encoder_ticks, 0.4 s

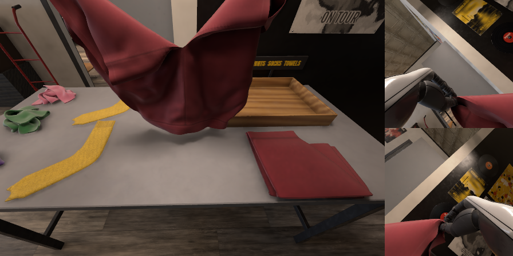R joints 119 33 -56 100 39 -88 52, 611 -168 1328, 71 0 -71, 71 -1 71, 0, tips 19 42 124, 20 58 125, 5 48 125. L joints 132 55 -74 100 56 -70 48, 609 283 1329, 70 0 -71, -71 0 -70, 0, tips 16 -37 125, 22 -50 126, 5 -46 125. Torso joints 219. Base. Head 0 43. Camera 189 0 1277, 73 0 -68, 0 -100 0
3407,2427,1412,3189,2495,1042,2634,0,19,42,124,20,58,125,5,48,125,3552,2670,1212,3191,2685,1254,2591,0,16,-37,125,22,-50,126,5,-46,125,219,0,0,2048,2048,2536

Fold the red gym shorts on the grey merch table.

3407,2428,1412,3189,2495,1041,2635,0,20,75,107,20,38,117,5,37,119,3552,2671,1212,3191,2686,1253,2591,0,20,-71,108,18,-27,114,5,-35,118,219,0,0,2048,2048,2536
